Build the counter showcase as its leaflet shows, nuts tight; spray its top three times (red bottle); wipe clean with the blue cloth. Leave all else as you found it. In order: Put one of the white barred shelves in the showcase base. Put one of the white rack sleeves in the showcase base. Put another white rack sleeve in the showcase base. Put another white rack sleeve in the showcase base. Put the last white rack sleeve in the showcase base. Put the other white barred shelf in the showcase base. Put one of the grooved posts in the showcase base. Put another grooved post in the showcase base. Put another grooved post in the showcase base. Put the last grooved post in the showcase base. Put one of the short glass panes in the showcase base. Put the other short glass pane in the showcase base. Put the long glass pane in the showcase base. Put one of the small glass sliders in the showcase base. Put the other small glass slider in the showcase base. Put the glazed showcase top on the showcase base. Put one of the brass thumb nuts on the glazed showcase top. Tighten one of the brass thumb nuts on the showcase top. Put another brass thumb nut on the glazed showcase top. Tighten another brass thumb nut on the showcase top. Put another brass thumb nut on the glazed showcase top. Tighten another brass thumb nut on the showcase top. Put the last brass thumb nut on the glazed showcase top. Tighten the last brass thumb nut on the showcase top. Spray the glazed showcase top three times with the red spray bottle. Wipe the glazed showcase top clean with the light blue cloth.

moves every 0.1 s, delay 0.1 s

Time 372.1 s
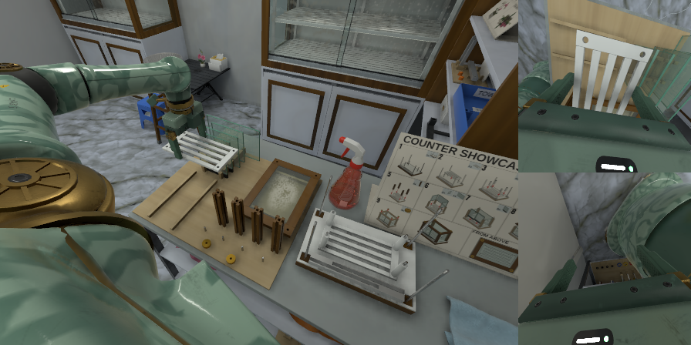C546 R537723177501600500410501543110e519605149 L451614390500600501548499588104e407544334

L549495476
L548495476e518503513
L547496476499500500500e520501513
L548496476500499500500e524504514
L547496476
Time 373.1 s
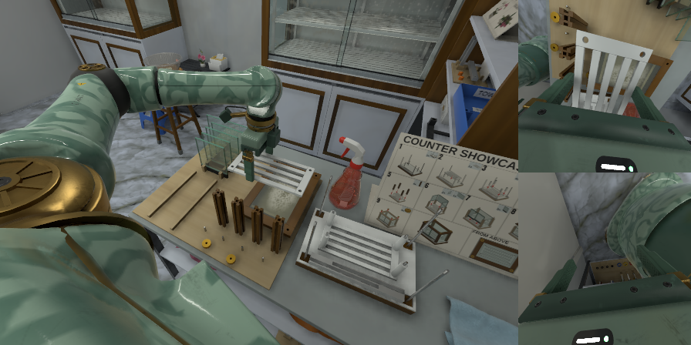C546 R537723177501600500410501543110e519605149 L503609363500600500545500589104e433549347

L546496476
L547495476
L547495477500499500500
L546495477
L546495476501499499500
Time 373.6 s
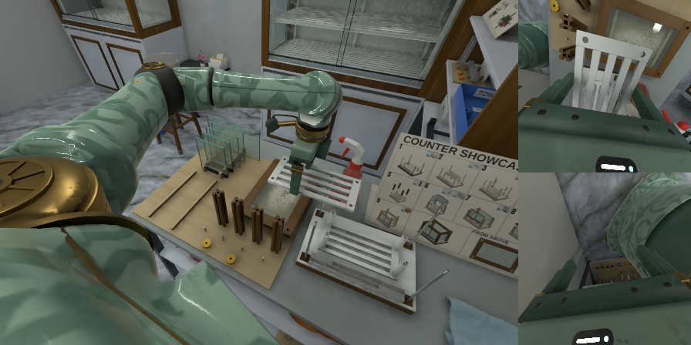C546 R537723177501600500410501543110e519605149 L529607350499600500544501590104e457549350

L547495476
L547496477
L546499477
L544503478
L536513482500499499500
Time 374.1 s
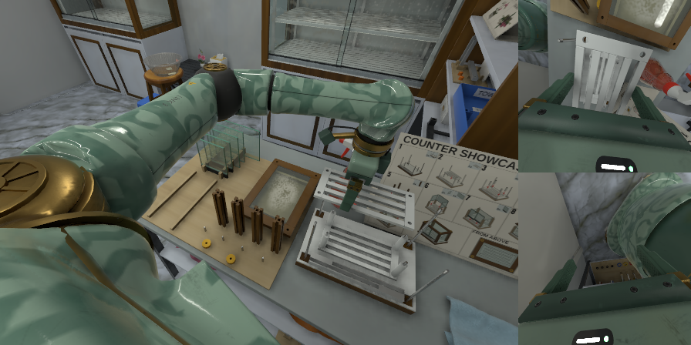C546 R537723177501600500410501543110e519605149 L557606335499600500544500590104e488549343

L526524487
L515532493
L506536497
L501538500
L499537501
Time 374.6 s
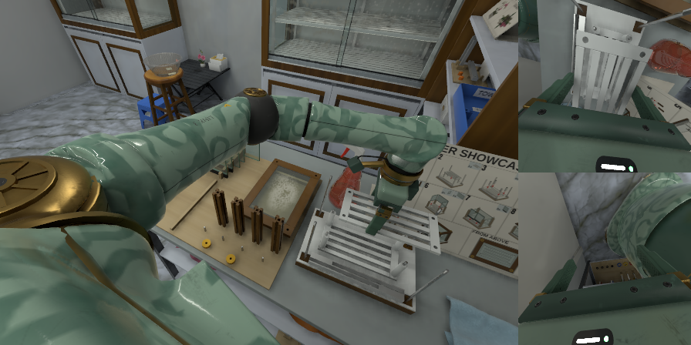C546 R537723177501600500410501543110e519605149 L568621330499600500543501590104e496559337

L498532501
L498524501
L498513501
L499504500
hold
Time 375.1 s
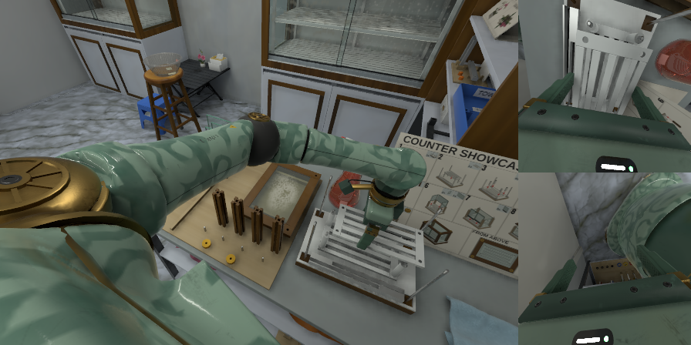C546 R537723177501600500410501543110e519605149 L567634330500600500542501591104e496565335

hold
L494501502501501500500
L489503504
L489503504
L491503504
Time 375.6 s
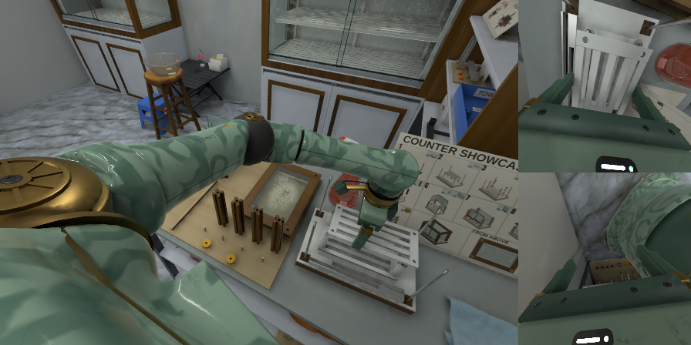C546 R537723177501600500410501543110e519605149 L564635331500600501543499590104e494566336

L495503502
L499503500e500500500
L500504500e501499500
L500504500
L499505500
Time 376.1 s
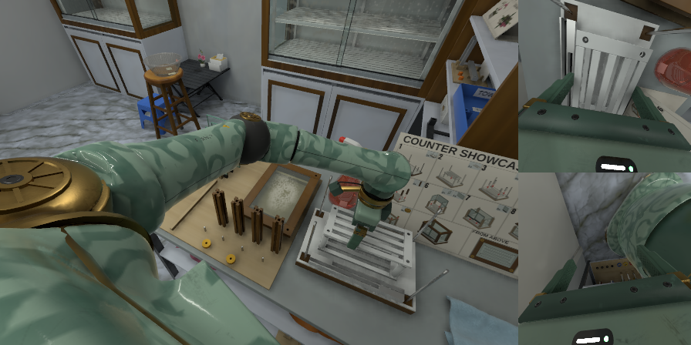C546 R537723177501600500410501543110e519605149 L563637332500600501543500590104e492566337

L500506500
L500506500
L500504500
L500502500
hold
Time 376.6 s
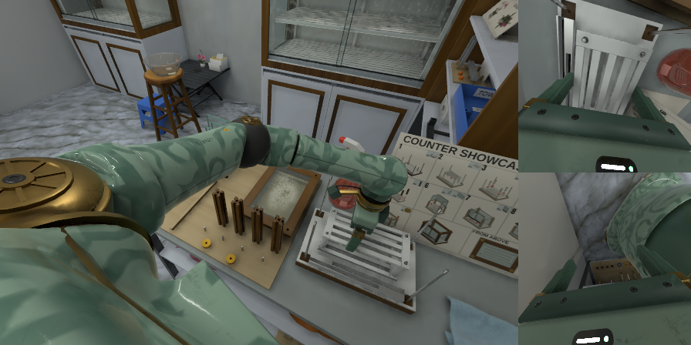C546 R537723177501600500410501543110e519605149 L563640332500600500543500590104e493568336

hold
L500501500501500500510
hold
hold
hold
L500491500
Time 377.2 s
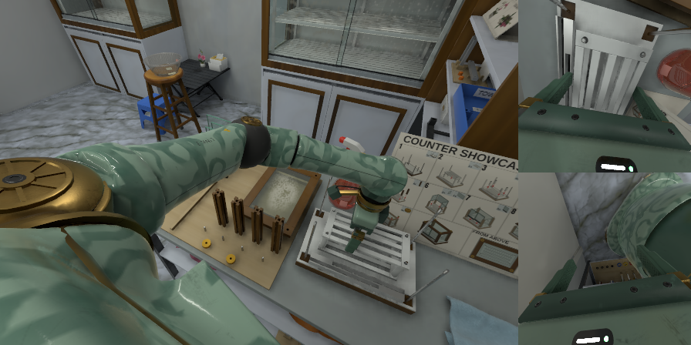C546 R537723177501600500410501543110e519605149 L563640332500600501543500590110e493568336

L500477500
L500463500
L499453500
L493450499499500500460
L483452499499500500460
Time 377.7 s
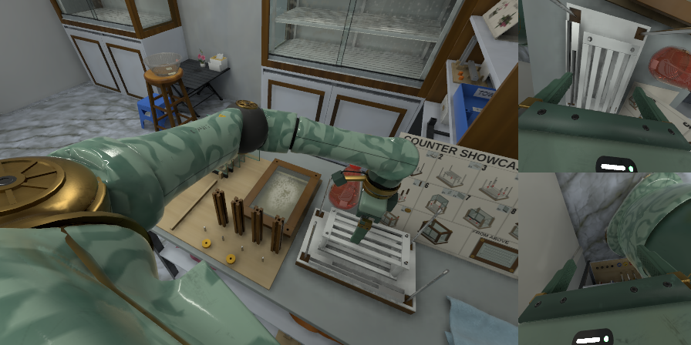C546 R537723177501600500410501543110e519605149 L563626332500600501543499590110e491560339

L470463499499501501460
L456478499499502501474
L448491499
L445497499499502501500
L445499499
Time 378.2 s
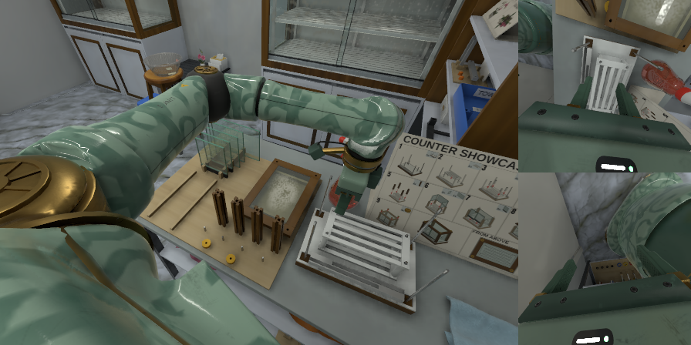C546 R537723177501600500410501543110e519605149 L544609332501600501545499589044e473550348

L445500499499502501500
L449506499499502501500
L455517499
L468524499500501502500
L485525499500501501500
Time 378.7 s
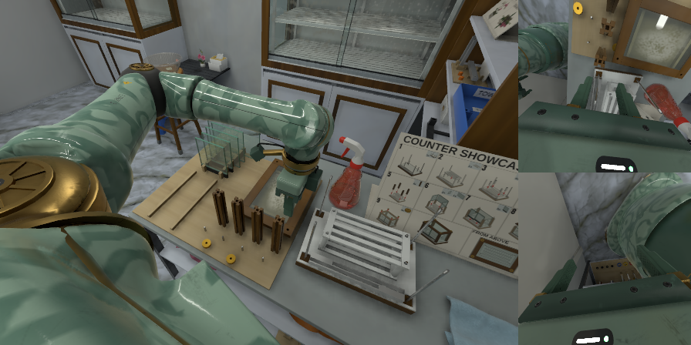C546 R537723177501600500410501543110e519605149 L516612332501600501548499588044e446550350

L496518500
L500508500
hold
hold
hold
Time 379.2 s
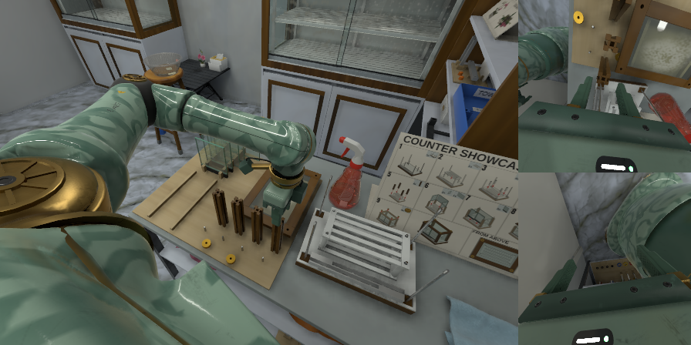C546 R537723177501600500410501543110e519605149 L513620332500600501549499587044e443554349

L499510500
L498521499
L497527499
L498527499
L499521500
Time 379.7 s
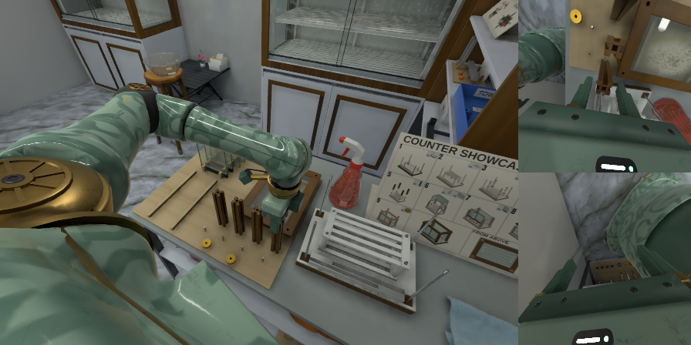C546 R537723177501600500410501543110e519605149 L512629332500600500549500587044e443558348

L500514500
L500507500
hold
hold
L500500500500500500475
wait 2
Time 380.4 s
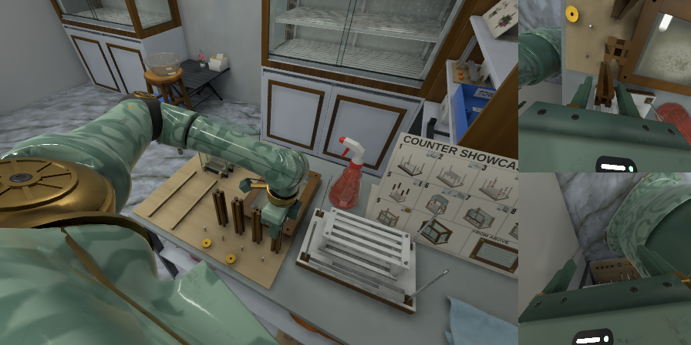C546 R537723177501600500410501543110e519605149 L512635332500600500549500587044e443561347

hold
hold
hold
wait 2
L500488499
L501475499
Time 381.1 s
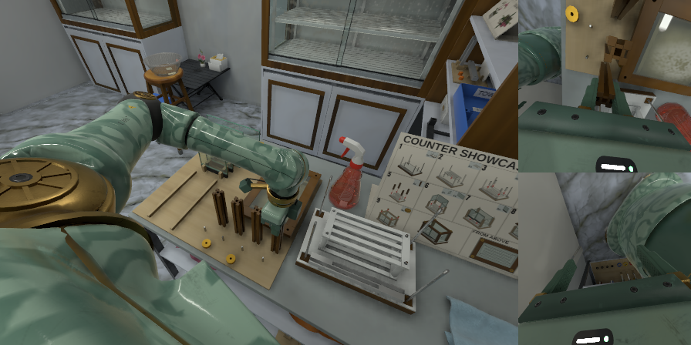C546 R537723177501600500410501543110e519605149 L512634332500600500549500587024e443561347

L501464500
L501457500
L500451500
L500447500
L500446500
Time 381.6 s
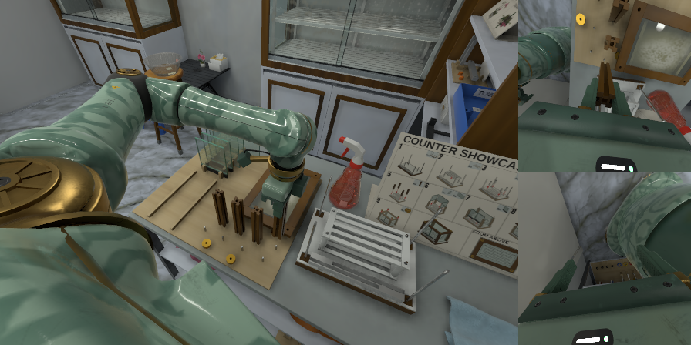C546 R537723177501600500410501543110e519605149 L512611332501600501549499587024e442552349

L501446500
L501447500
L501450500499499500500
L501461500
L500473500
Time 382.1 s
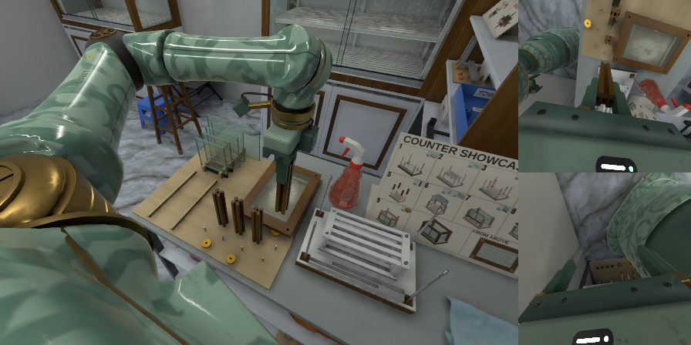C546 R537723177501600500410501543110e519605149 L512584332501600501548499588024e442537349

L500485500
hold
hold
hold
B500499497
B499497487
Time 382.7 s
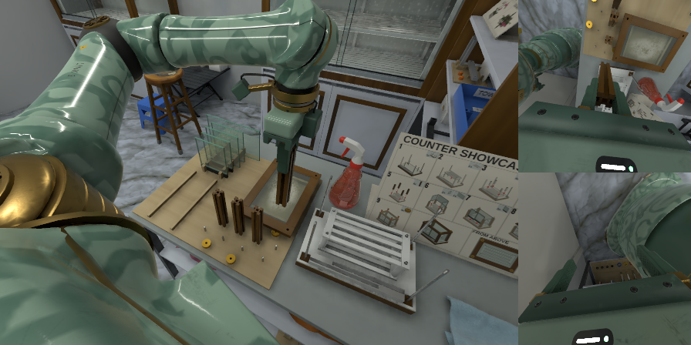C546 R537723177501600500410501543110e519605149 L512578332500600500548500588024e442533349

B498495473
B496492459
B495489448
B495487439
B494486432
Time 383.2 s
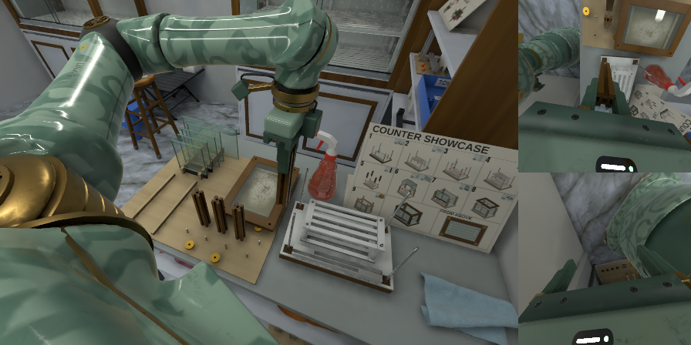C546 R537723177501600500410501543110e519605148 L512578332500600500548500588024e442533349

B493485429
B494485429
B494486432
B494487439
B495489448
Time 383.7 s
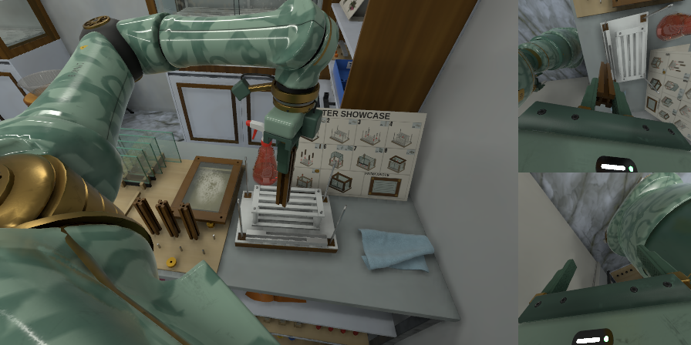C546 R537723177501600500410501543110e517605147 L512578332500600500548500588024e445533349

B497492460
B498494473
B499497487
hold
hold
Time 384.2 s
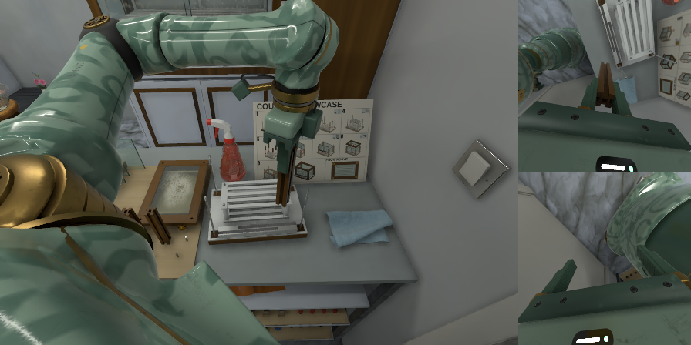C546 R537723178501600500410501543110e519605149 L512578332500600500548500588024e442533349

hold
hold
L504498512500496500500
L508497526500492500500
L511497537500489500500
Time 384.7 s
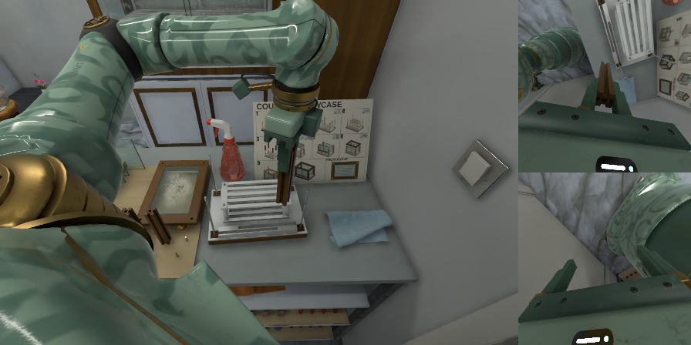C546 R537723178501600500410501543110e519605149 L513578334500600500546500589024e442533349

L514497543501487500500
L515496546501486500500
L515496547501486500500
L514496547501485500500
L514495547502485500500
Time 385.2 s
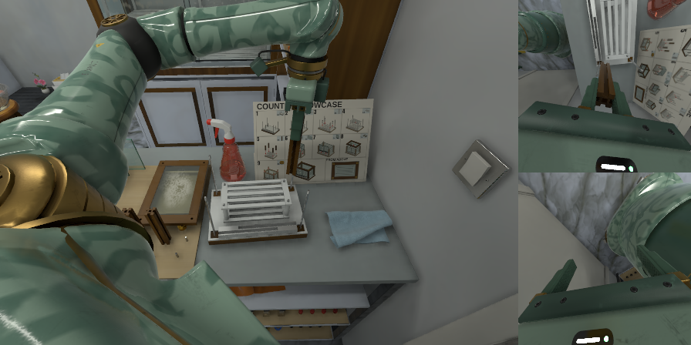C546 R537723177501600500410501543110e519605149 L521576359500600499520501598024e452532350

L515495547502486500500
L515497545502486500500
L513503541502487499500
L510509534502490499500
L506515520501494500500
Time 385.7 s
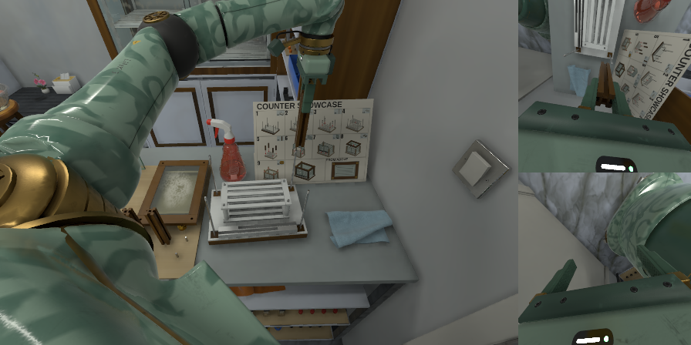C546 R537723177501600500410501543110e519605149 L529576383500600499494501600024e467533349

L502517506
L500511500
hold
hold
hold
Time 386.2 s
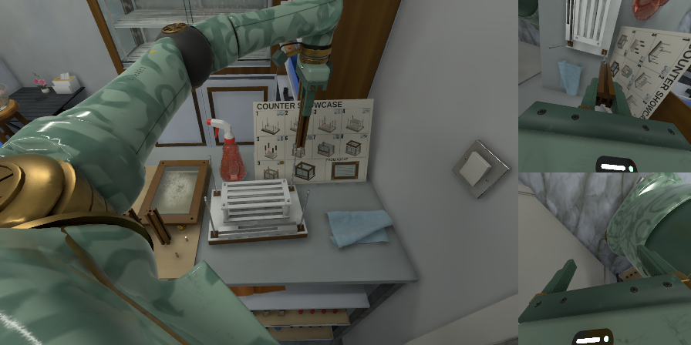C546 R537723177501600500410501543110e519605149 L530582387500600500491500600024e469535349

hold
hold
L501500499
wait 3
L494504498500501500500
L490509497
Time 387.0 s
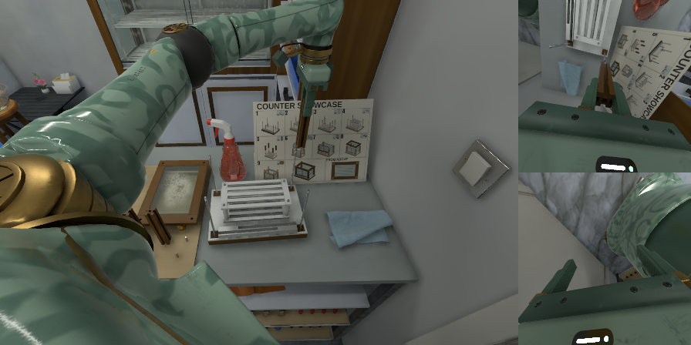C546 R537723177501600500410501543110e519605149 L530582386500600500491500600024e469535349

L493508498500501499500
L498505499
L500504500500500500500
L500504500
L500505500
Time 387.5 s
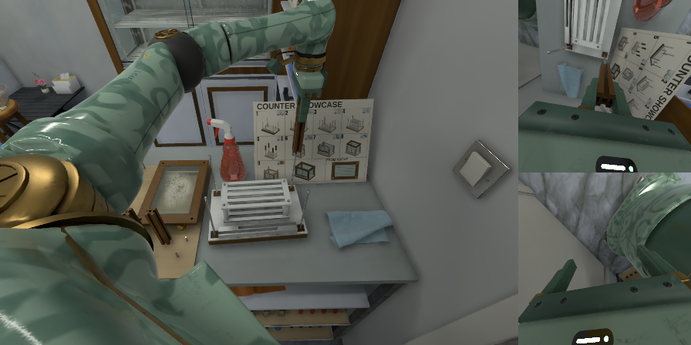C546 R537723177501600500410501543110e519605149 L528586386500600500493500600024e465537350

L499504500
L500502500
hold
L500500499
hold
